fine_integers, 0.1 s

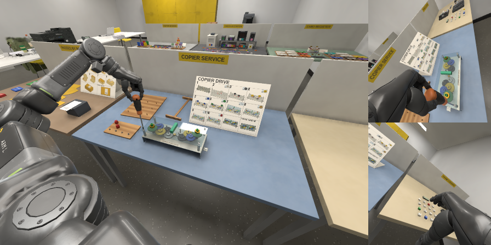R 405 -411 223, 42 2 -91, 91 5 42, 96, tips 15 -12 123, 21 106 124, 4 106 125, -13 107 122, -28 104 102. L 380 556 289, 0 0 -100, -83 56 0, 12, tips 16 -27 124, 16 -62 126, 7 -45 62, -11 -43 56, -22 -42 51. Base. Head 37 38. Camera 80 52 590, 60 47 -64, 60 -80 -3
40498,-41126,22266,19350,20336,4490,9600,1502,-1208,12306,2110,10566,12423,396,10634,12532,-1254,10672,12162,-2816,10439,10221,38034,55569,28851,14710,-27718,-48,1172,1635,-2654,12440,1587,-6158,12582,683,-4494,6230,-1060,-4299,5573,-2239,-4216,5078,0,0,0,6450,6621

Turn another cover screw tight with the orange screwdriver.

40496,-41116,22280,19347,20335,4488,9600,1492,-1200,12307,2113,10562,12425,393,10631,12533,-1256,10666,12164,-2816,10434,10224,38042,55713,28859,16626,-26633,28,0,1331,-3581,12232,1749,-5104,12288,679,-4502,6232,-1077,-4308,5542,-2198,-4224,5089,9,-2,-2,6445,6624
